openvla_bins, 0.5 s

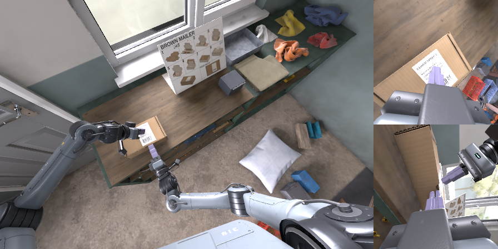R -185 122 745, -48 -78 40, -4 -43 -90, 3. L -236 36 745, 34 1 94, 92 21 -33, 0. Base. Head -17 69. Camera 804, 0 -36 -93

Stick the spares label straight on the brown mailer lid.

128 128 128 128 128 128 16 146 159 117 128 128 128 1 128 128 128 128 128
